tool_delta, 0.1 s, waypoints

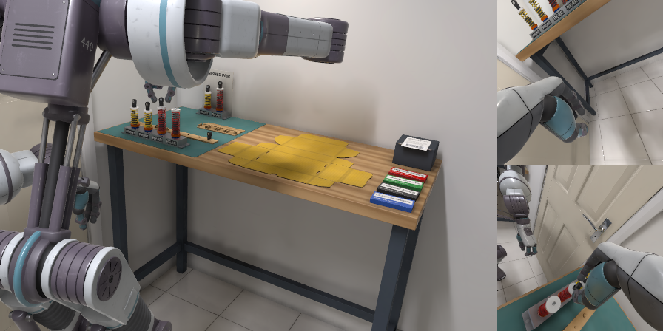R -273 328 1422, 0 100 1, -100 0 -8, 11, tips 21 36 153, 24 80 155, 9 54 93. L -441 644 1131, 0 100 0, -19 0 -98, 20, tips 22 -38 153, 30 -78 154, 6 -78 154. Base. Camera 1333, 2 36 93, 100 -6 0

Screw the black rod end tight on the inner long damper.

R500502501500501430499t500500500i500500500m500500500 L500501500500500500501t500500500i500499500m500500500 B500500500
